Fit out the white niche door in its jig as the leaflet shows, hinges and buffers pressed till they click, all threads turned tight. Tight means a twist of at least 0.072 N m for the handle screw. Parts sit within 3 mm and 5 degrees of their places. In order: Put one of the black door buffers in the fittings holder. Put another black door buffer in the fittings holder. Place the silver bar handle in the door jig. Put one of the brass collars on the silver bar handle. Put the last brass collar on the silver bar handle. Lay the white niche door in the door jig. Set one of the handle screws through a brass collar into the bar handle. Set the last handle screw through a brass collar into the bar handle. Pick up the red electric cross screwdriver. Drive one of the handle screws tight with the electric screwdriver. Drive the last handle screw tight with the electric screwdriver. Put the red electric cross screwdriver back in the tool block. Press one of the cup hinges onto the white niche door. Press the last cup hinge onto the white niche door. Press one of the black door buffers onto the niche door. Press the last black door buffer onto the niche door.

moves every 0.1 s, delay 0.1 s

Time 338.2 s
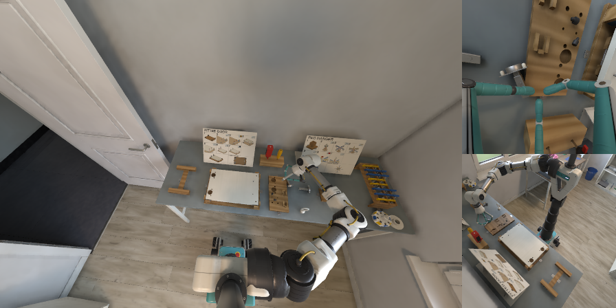C555 R604772375472596501412474540019t500484668i514508667m487508667e625682284

R571506506503477483500
R569507505503478484500
R563506504503480485500
R552507502502483487500
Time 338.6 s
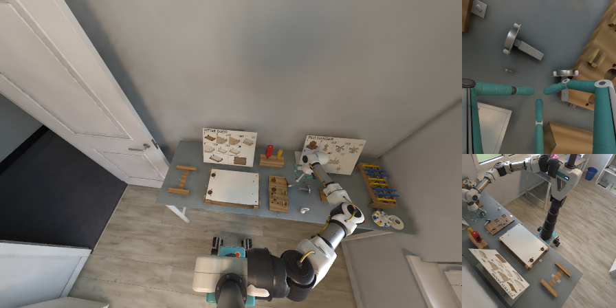C555 R629775377489599499402490515019t500484668i514508667m487508667e623682288

R535509501502488490500
R519510500501493494500
R507508499
hold
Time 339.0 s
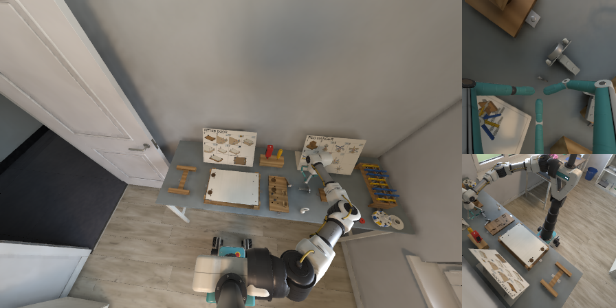C555 R641778378499600500400499502019t500484668i514508667m487508667e621684290

hold
hold
hold
hold
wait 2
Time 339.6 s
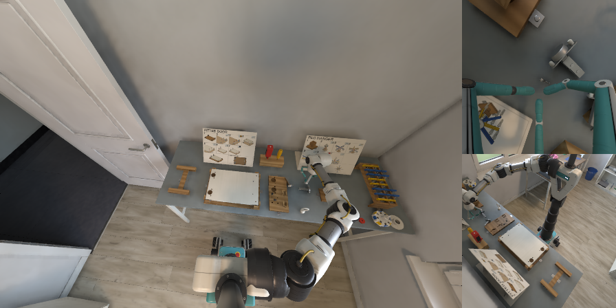C555 R642779378500600500400500501019t500484668i514508667m487508667e621684290

hold
R501504493500501500500
R503510488501502500500
R505517485
R505521486501502500500
R503519490500502500500
